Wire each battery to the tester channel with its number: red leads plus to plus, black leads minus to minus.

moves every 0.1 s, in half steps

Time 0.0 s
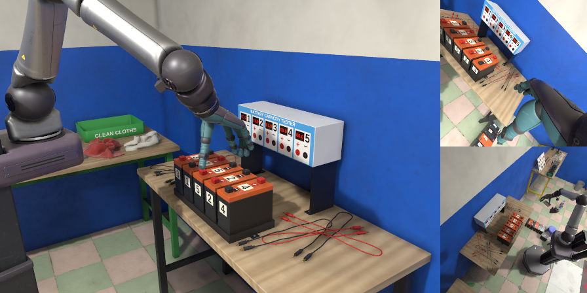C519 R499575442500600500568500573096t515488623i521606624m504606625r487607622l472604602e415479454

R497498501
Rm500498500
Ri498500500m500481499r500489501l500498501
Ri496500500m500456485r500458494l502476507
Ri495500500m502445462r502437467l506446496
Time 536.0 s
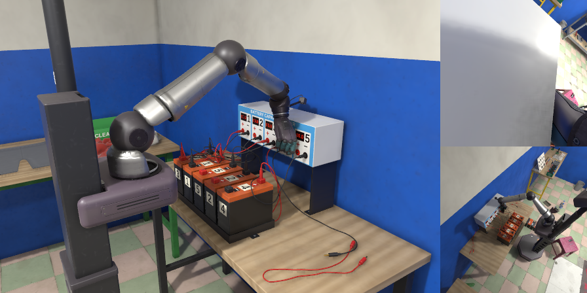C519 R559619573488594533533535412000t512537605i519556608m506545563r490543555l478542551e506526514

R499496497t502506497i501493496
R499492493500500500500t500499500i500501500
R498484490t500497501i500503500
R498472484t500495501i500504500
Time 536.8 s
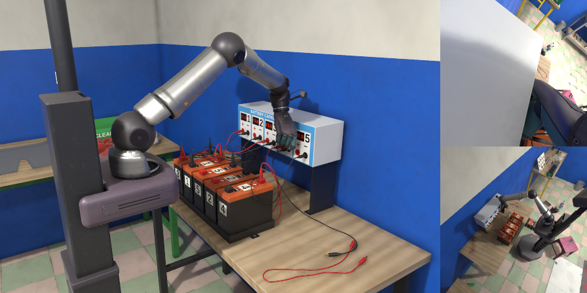C519 R558613569488594533533535412006t513531605i518561608m506544564r490542556l478542551e505520510

R496484490t504501500i500502500r500498507l501498506
Rt504500501m500500506l500499504
Rm500500506r500499503
Rr500500502l500500502
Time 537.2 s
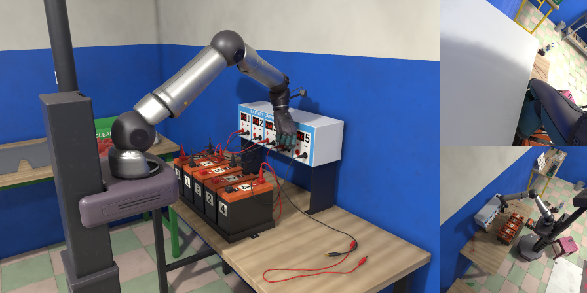C519 R558611569488594533533535412006t517532606i518562608m506544572r490540563l478540556e504519509

Rr500500502
R499496497t500497500i499503500m500500501r500500502
R500482496498500499500r500500502l501500501
R499464491497500497500r500500502
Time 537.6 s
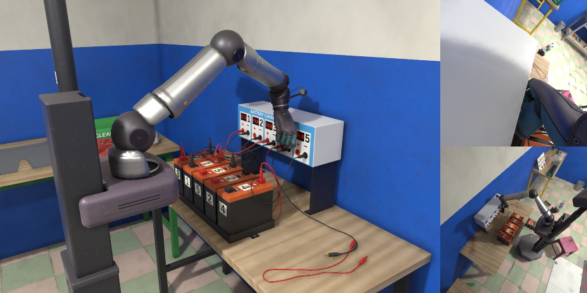C519 R558610568488594533533535412010t517529606i517565608m506544574r490540565l479540558e504519509

R504452476491500492500l500500501
R507450457484498487500l500499501
R510464441479484483500
R512480431478468480500
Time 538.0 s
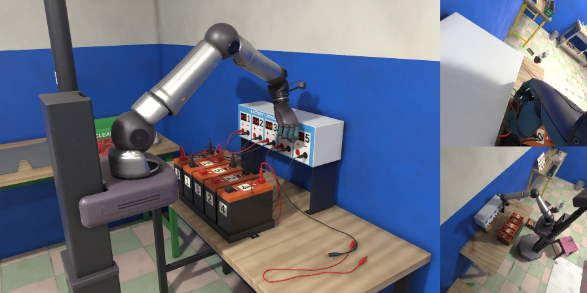C519 R559604562494597525538525411011t517529606i517565608m506544574r490540566l478539559e501514508

R513496423480450476500
R516504420482438475500e470450453
R516508420486430477500
R516510422488426477500
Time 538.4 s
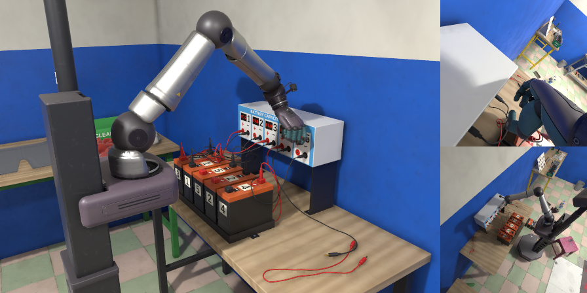C519 R563605550500599515567511427011t517529606i517565608m506544574r490540566l479539559e496506502

R514512426491424479500
R513512427493424480500
R514512432496424483500
R514510432498426484500
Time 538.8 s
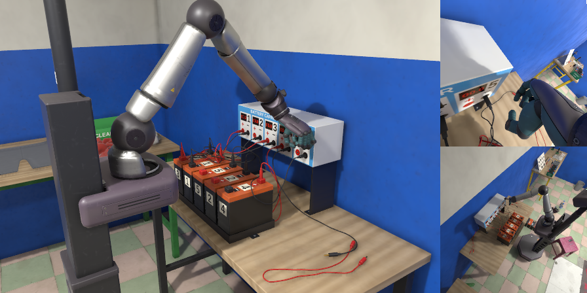C519 R566607539505599512591500459011t517529606i517565608m506544574r490540566l479539559e491499493

R515510435500426485500e481476442
R515510435501426487500
R514512436502428490500
R515514439503428493500
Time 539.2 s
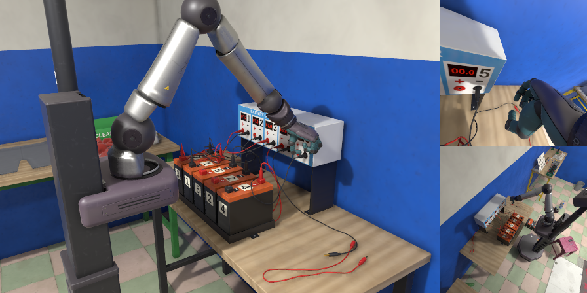C519 R569608531507599514600494493011t517529606i517565608m506544574r490540566l479539559e488496484

R517516440502428494500
R517516440501426498500
R519518439500426500500
R521518439500426500500
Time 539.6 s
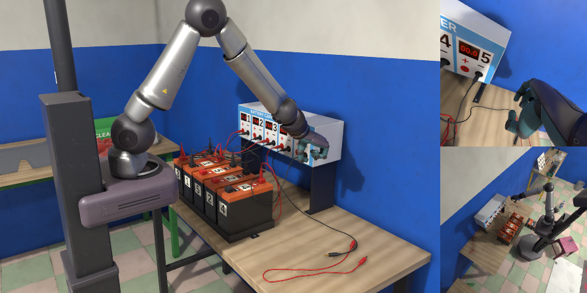C519 R572611522503599517595492531011t517529606i517565608m506544574r490540566l479539559e491498474

R523522440500424500500
R526524439498424499500
R528528440497424501500
R528532440496422500500e564566466
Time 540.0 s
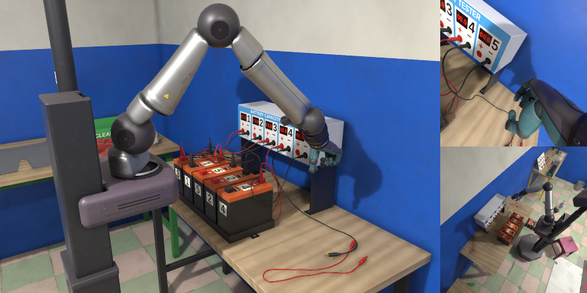C519 R577615512495599515571493570011t517529606i517565608m506544574r490540566l479539559e499504468

R528540438496422500500
R530546439496422500500
R533556438494424498500
R534564440494424498500e577608502
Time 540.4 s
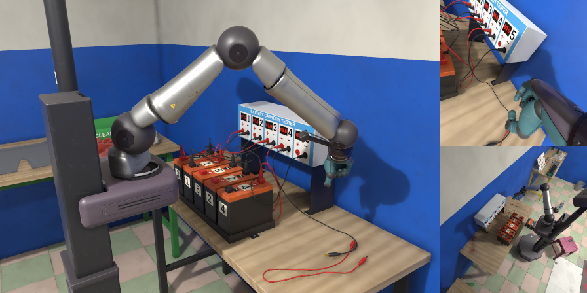C519 R581621504491599510541494591011t517529606i517565608m506544574r490540566l479539559e510517464

R535576443494426498500e578620520
R537586444493428495500e577632535
R537602448493436495500e570646534
R535616452494444493500e561658535
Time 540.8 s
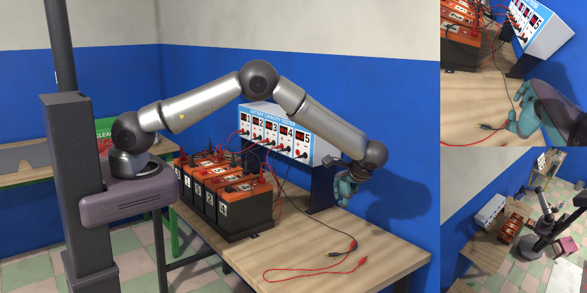C519 R588634494491600503503497600011t517529606i517565608m506544574r490540566l479539559e521536467

R531626459495462496500
R527628468
R518612477497492497500
R510588487
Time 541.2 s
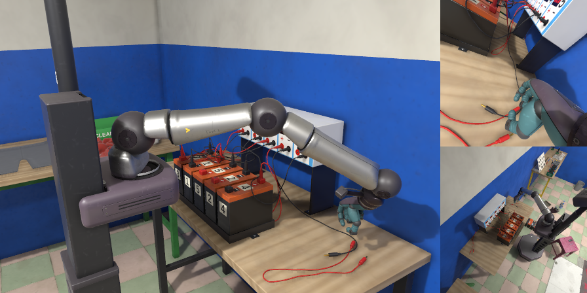C519 R593656488492600500487499599011t517529606i517565608m506544574r490540566l479539559e528559469

R503558493
R501534498
hold
hold
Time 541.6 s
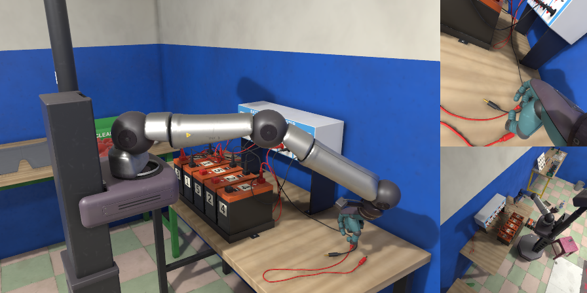C519 R593662488493600499487500599011t517529606i517565608m506544574r490540566l479539559e528567469

hold
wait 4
R495496502
hold
hold
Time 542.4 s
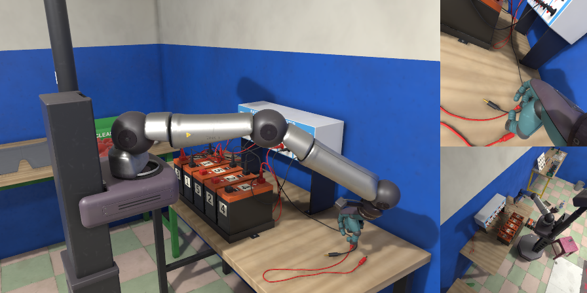C519 R593661488493600499487500599011t517529606i517565608m506544574r490540566l479539559e528566469

hold
hold
R483516499
R471534496500502500500
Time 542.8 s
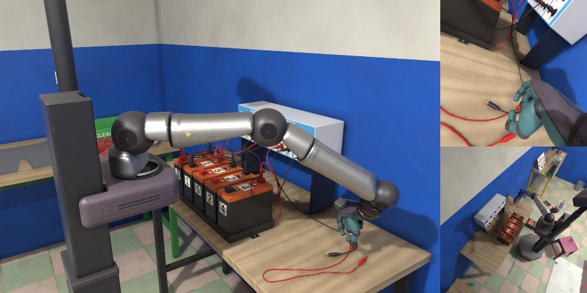C519 R592662488493600499487500599011t517529606i517565608m506544574r490540566l479539559e528566469

R458556495500504500500
R459568494
R467566495500504500500
R477554497
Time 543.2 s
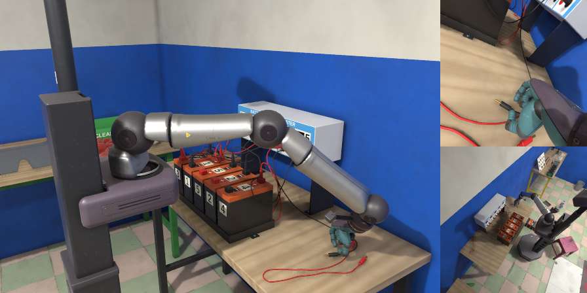C519 R587672487493600499489500599011t517529606i517565608m506544574r490540566l479539559e528567469

R487532499
R493516501
R496506509e502506496
R497500516
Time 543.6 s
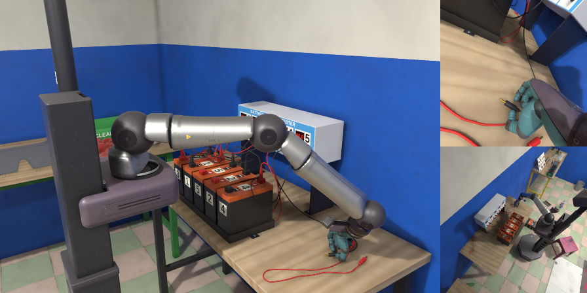C519 R586676488493600500490500599011t517529606i517565608m506544574r490540566l479539559e528569469

R497498523
R495498522
hold
hold
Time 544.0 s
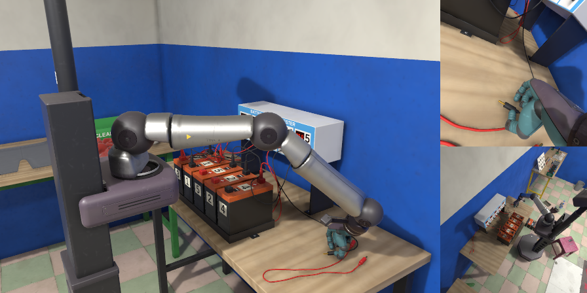C519 R586676490493600499489500599011t517529606i517565608m506544574r490540566l479539559e528569470

R499500497
R499502491t501499500
R499504491
R499506493
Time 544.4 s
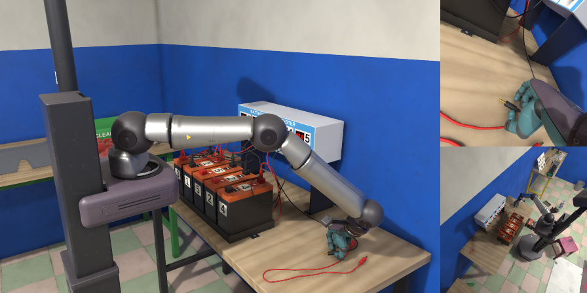C519 R586676489493600499490500599012t518528606i517565608m506544574r490540566l479539559e528569469

hold
hold
hold
Rt500505500i501495500
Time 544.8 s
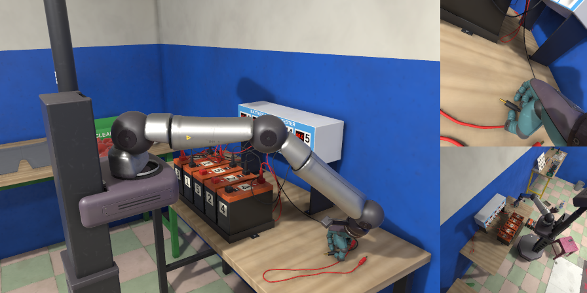C519 R586677489493600500489500599012t518528606i517565608m506544574r490540566l479539559e528570469

hold
Ri501495500
Ri500495500
R497500501t499502500i500495500
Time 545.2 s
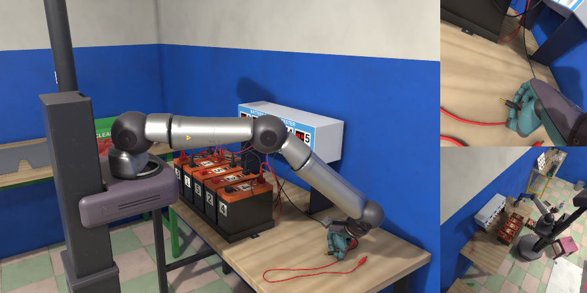C519 R586677489493600499490500599004t518533606i518559608m506544574r490540566l479539559e528570469

R497502501i500495500
Rt500499500i500499500
Rt501508496i502492496m500500499r500500499l500500499
R496500498t502518490i503484489m500500497r500500497l501500497
